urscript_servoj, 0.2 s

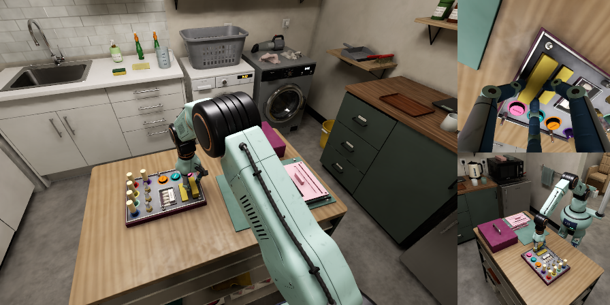R joints 4 49 77 1 49 -79, 600 -37 55, 0 0 -100, 25 97 1, 31, tips 0 -23 148, 20 13 147, -20 13 147. Torso joints 313. Base. Head -34 41. Camera 38 162 724, 62 -42 -66, -57 -82 0
servoj([0.0627, 0.8521, 1.3449, 0.0129, 0.8578, -1.3858])
rq_move(199)
set_thumb([0.000, -0.023, 0.148])
set_index([0.020, 0.013, 0.147])
set_middle([-0.020, 0.013, 0.147])
set_torso([0.313])
set_base([0.000, 0.000, 0.0000])
set_head([-0.6013, 0.7214])

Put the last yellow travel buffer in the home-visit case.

servoj([0.0651, 0.8575, 1.3426, 0.0131, 0.8549, -1.3784])
rq_move(226)
set_thumb([0.000, -0.012, 0.144])
set_index([0.017, 0.006, 0.145])
set_middle([-0.017, 0.006, 0.145])
